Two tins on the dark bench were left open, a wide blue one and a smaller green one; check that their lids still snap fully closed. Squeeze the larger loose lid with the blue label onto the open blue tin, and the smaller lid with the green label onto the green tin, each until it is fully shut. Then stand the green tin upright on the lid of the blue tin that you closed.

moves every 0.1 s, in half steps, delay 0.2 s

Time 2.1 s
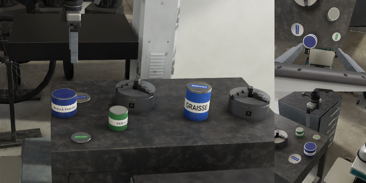C525 R452660648500600500516500401128e369575622

hold
R501508510
R500520525
R500538549
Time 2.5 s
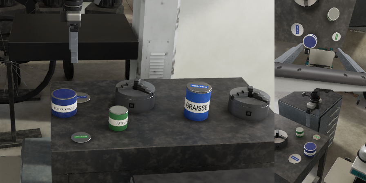C525 R452661649500600500516500401128e369575622

R499554570
R497568587
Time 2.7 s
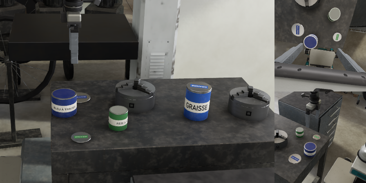C525 R452663652500600500516500401128e371576624

R499574595
R498578599
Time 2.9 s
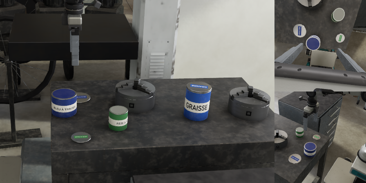C525 R452669659500600500516500401128e373577626

R499578601
R499578601
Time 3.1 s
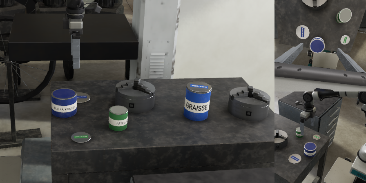C525 R452675667500600500516500401128e377580630

R499578601
R500580599
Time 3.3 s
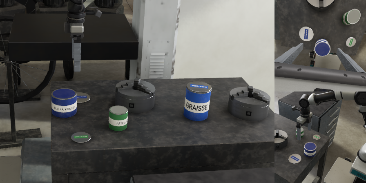C525 R452681674500600499516500401128e379581632

R498582598
R500590582
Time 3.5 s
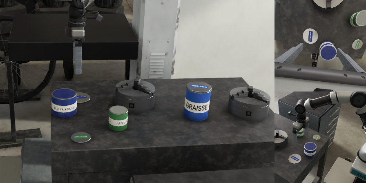C525 R452687683500600499516500401128e382584637

R499602560
R501608535
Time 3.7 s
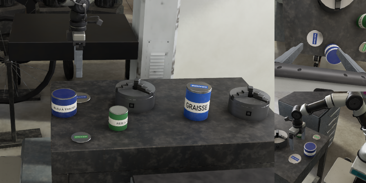C525 R452694691499600499516500401128e386588642

R500606516
R500592506
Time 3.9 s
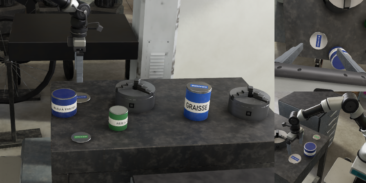C525 R452703696500600499516499401128e389593647

R498576500
R500552500
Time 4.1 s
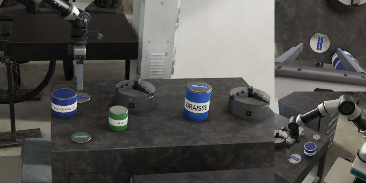C525 R452714697500600500516500401128e393598650

hold
R500510500
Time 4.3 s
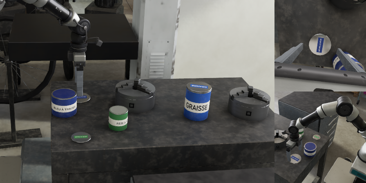C525 R452719697500600500516500401128e394599651

hold
hold
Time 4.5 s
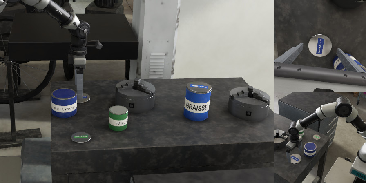C525 R452721697500600500516500401128e395601652

hold
R500512500
R500526500
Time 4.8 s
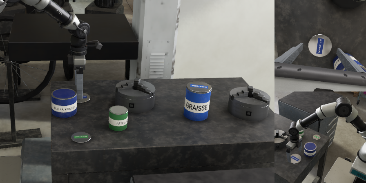C525 R452721697500600500516500401128e395600652

R498534500
R498534500
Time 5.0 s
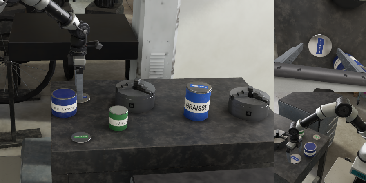C525 R452723697500600500516500401128e396601652

R498528500
R500522500
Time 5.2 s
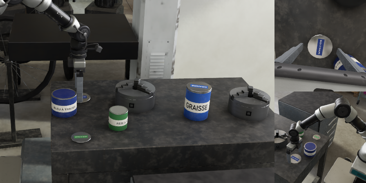C525 R452726697500600500516500401128e396603653

R500514502
hold
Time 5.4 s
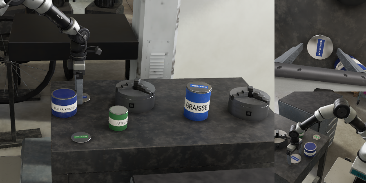C525 R452728697500600500516500401128e397604653

R500502500
hold
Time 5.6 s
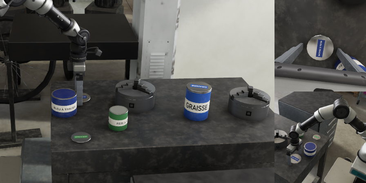C525 R452729697500600500516500401128e397604654

hold
R500500500500500500460
R500500500500500500460
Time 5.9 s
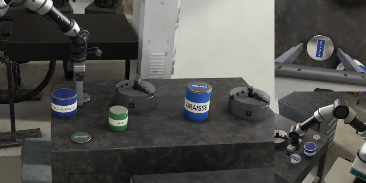C525 R452729697500600500516500401128e397604653

R500500500500500500460
R500500500500500500490
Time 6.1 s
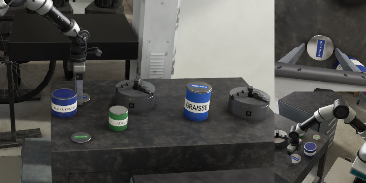C525 R452729697500600500516500401100e397604653

R500488500500500500490
R500468500500500500490
